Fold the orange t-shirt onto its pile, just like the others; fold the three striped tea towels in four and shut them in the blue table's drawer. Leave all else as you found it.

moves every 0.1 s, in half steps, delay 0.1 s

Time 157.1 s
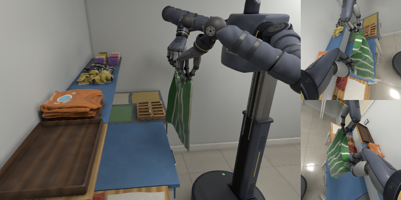C524 R534570499499600500451499413000t517548621i523557626m504554625r487550622l473552609e529514600 L538570451499600500565500424000t514454621i520443626m503445626r488452622l472450609e614555396

hold
hold
hold
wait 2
R500504500 L500502500
R500510500e500508498 L500510500e502506498
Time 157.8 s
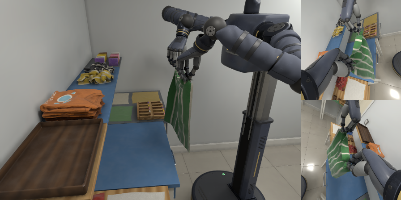C524 R534570499499600500451499413000t517548621i523557626m504554625r487550622l473552609e529514600 L538570451499600500565500424000t514454621i520443626m503445626r488452622l472450609e614555396

R500520500e502518500 L500520500e502516498
R500528500e502528500 L500526500e500528500
R500534500e500536500 L500532500e500536500
R500540500e500540500 L500542500e500540500
R500548500e500546500 L500550502e502546500
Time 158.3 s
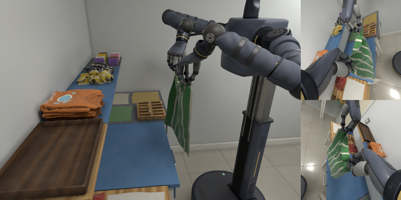C524 R534577499499600500451499413000t517548621i523557626m504554625r487550622l473552609e529521600 L538577451499600500565500424000t514454621i520443626m503445626r488452622l472450609e615561395

R500554500e498550498 L500554502e504548499
R502550502e498546498 L500548500e502544500
R502542502e500540500 L500540500e502540500
R500536500e500538500 L500536500e500538500
R500536500e500538500 L502536500e500538500
